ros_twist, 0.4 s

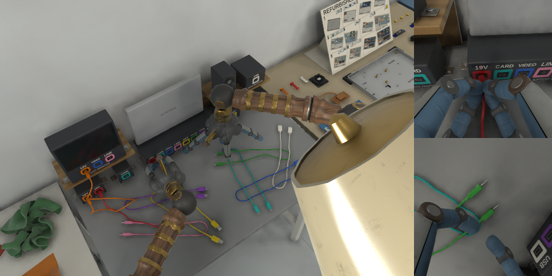R 758 -235 49, 0 0 -100, 92 -40 0, 21, tips 0 -20 163, 146 0 157, 0 20 163, -146 0 157. L 836 22 41, 89 -6 -45, 27 -73 63, 4, tips 0 11 176, 10 -1 176, 2 -12 177, -13 2 177. Base. Camera 86 223 1184, 52 -30 -80, -55 -83 -5

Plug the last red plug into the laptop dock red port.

right_twist: {linear: {x: -0.008, y: -0.021, z: -0.100}, angular: {x: -0.01, y: 0.00, z: -0.01}}
right_gripper: {position: 0.021}
right_thumb: {thumb_x: 0.000, thumb_y: 0.000, thumb_z: 0.000}
right_index: {index_x: 0.000, index_y: 0.000, index_z: 0.000}
right_middle: {middle_x: 0.000, middle_y: 0.000, middle_z: 0.000}
right_ring: {ring_x: 0.000, ring_y: 0.000, ring_z: 0.000}
left_twist: {linear: {x: 0.005, y: -0.001, z: 0.004}, angular: {x: 0.00, y: 0.38, z: 0.00}}
left_gripper: {position: 0.034}
left_thumb: {thumb_x: 0.000, thumb_y: 0.026, thumb_z: 0.007}
left_index: {index_x: 0.034, index_y: 0.001, index_z: 0.012}
left_middle: {middle_x: -0.002, middle_y: -0.038, middle_z: 0.011}
left_ring: {ring_x: -0.037, ring_y: 0.000, ring_z: 0.011}
cmd_vel: {linear: {x: 0.000, y: 0.000}, angular: {z: 0.000}}
